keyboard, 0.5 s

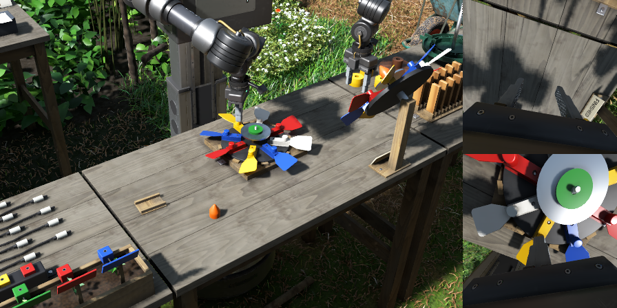R 26 1045 1632, 0 100 0, -25 0 -97, 0. L 439 974 1735, 0 100 -1, 61 -1 -79, 64. Base. Camera 1119, 0 59 81, 100 0 0

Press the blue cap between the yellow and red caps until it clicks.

R> a29 r14 s45
